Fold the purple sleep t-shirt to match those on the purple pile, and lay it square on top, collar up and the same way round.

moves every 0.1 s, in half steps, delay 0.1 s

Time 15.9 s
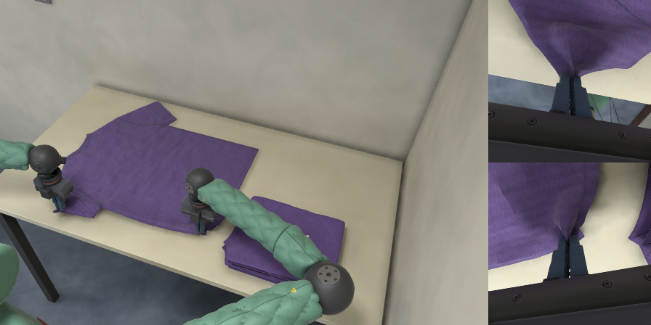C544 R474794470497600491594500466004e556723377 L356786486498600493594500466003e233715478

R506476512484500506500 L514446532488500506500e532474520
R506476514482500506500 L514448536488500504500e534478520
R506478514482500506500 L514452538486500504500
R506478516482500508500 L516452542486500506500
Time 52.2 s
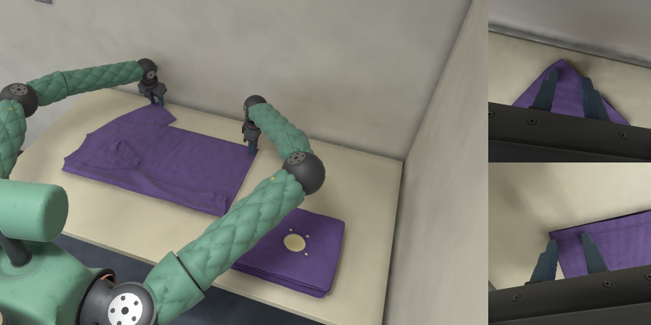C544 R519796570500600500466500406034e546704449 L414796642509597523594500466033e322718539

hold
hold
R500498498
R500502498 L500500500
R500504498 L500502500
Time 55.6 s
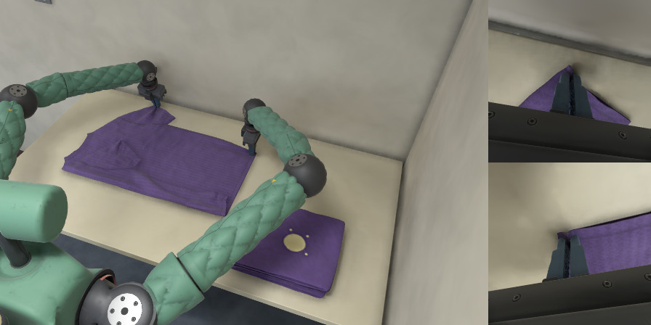C544 R519798567500600500466500406005e547705448 L414798641508597523594500466003e321719539

R498504494
R496502494 L496504496
R496504494500500500507
L496506496
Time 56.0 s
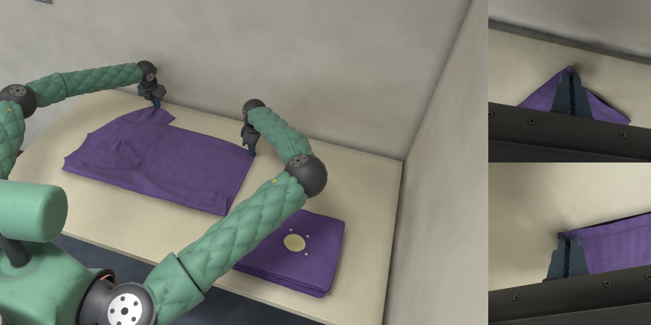C544 R518798567500600500466500406005e547705448 L414798641508597523594500466004e321719539

R498502496
L498504496
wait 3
R498502496500500500490 L498498498
R498500496502500498500 L498492496
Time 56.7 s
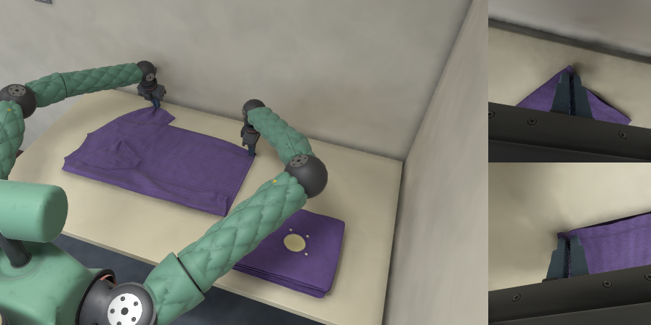C544 R518798566500600500466500406005e547705448 L414798641508597523594500466003e320719539

R498496496 L496482494502500500500
R498494496504500500500 L496472492504500500500
R498490494506500498500 L496464490506500498500
R498486494506500498500 L496460486506500498500
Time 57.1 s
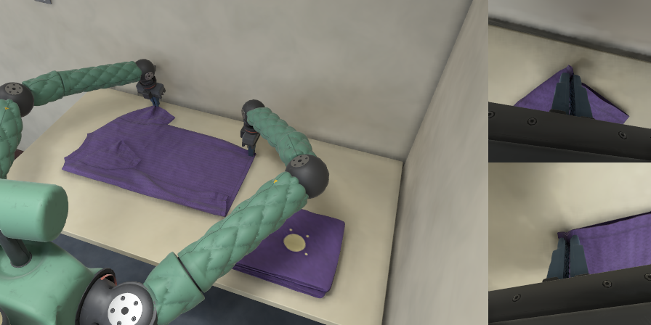C544 R518798566501600502466502406004e548704447 L413794640508597525594500466003e318717539

R496484492506500498500 L492454484508500498500e494482496
R496482492508500496500 L492450480508500496500
R496480492512500496500 L492446474510500496500
R496480490514500496500 L488444470512500496500
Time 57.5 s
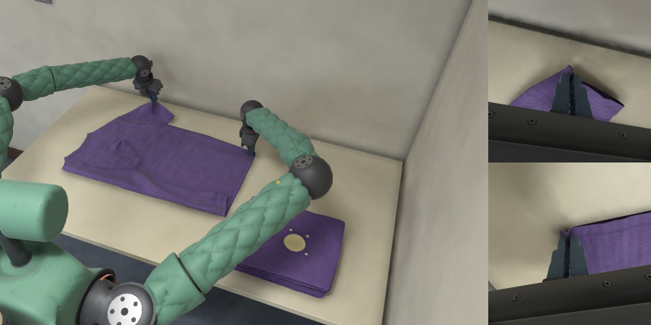C544 R518795565503600508466508406004e550702444 L412785636511595530594500466003e312711537

R496482488514500494500 L488444466514500494500
R494482486514500494500 L486444462516500494500e462476486
R494480484516500494500 L484446456516500494500e460474484
R494482482518500494500e516510482 L482450452516500494500e460476484
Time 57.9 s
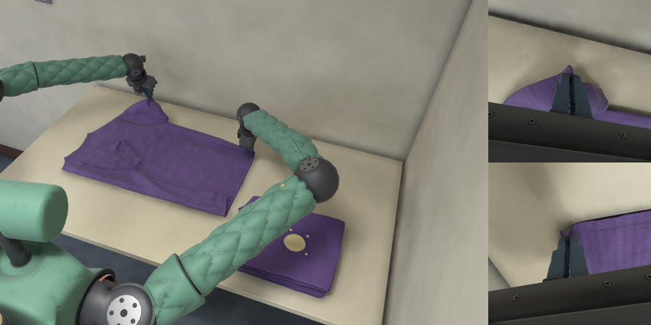C544 R517792563507598518466519408004e552699438 L410773629514590541594501466003e301703533

R494484482518500494500e520520480 L480454448516500494500e456482482
R494484484518500494500e518520482 L482456448516500494500e458484482
R494484482518500494500 L480464446516500494500e456488480
R492486480518500494500 L480466442518500494500e456490480
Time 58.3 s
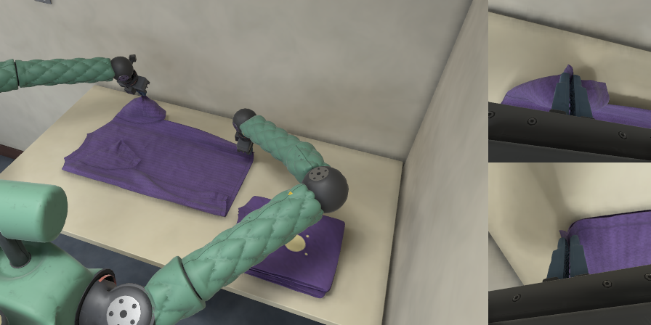C544 R516789559511595531468533411004e557699431 L406764619518584551594500466003e289696528

R492488480518500494500 L478470440518500494500e454496480
R492488480518500494500 L478474438516500494500e456500482
R494492478516500494500 L476482436516500494500e458504482
R492492478516500494500 L478488438516500494500e462508484
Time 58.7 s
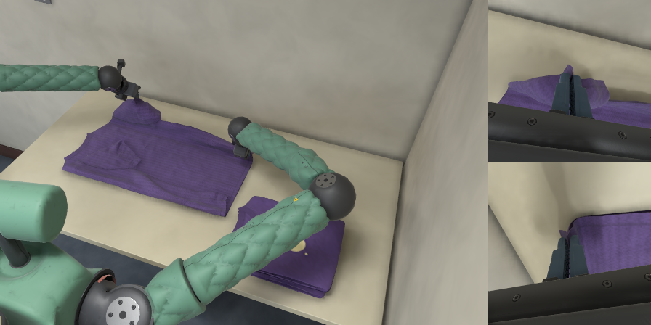C544 R514787555515589543469545416004e560698424 L401759606522576561594500466003e276694522

R492494480516500494500e512516488 L478492438516500494500e462512484
R492494478516500494500e514528488 L478498438514500494500e464516486
R494498478514500494500e516534488 L478502436514500496500e466520488
R494498480514500494500e514534490 L480506438512500496500e470522490
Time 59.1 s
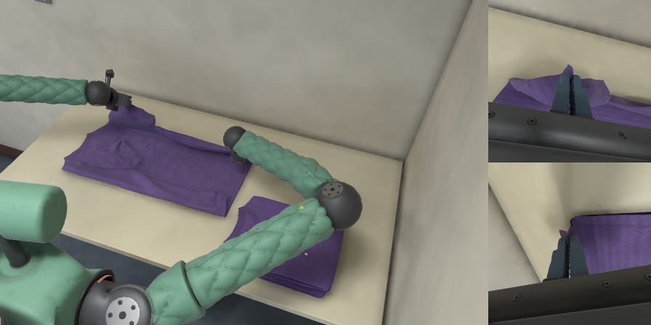C544 R513786551519583552472556422004e563700419 L396758593525567570594500466003e266695517

R492500480512500496500 L478512440512500496500e470522490
R492502480510500496500 L478518442510500496500e474524492
R494500482508500498500 L480522444508500498500e478526496
R492504482506500498500 L480526446506500498500e482524496
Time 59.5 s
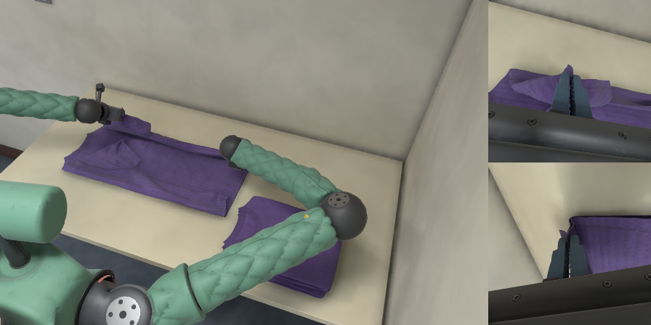C544 R511786547522578559473563427004e566704415 L392761581527561575594500466003e257699513

R494506482 L482532448
R494508482 L482536450
R496508484 L484540456
R496510486 L486544458
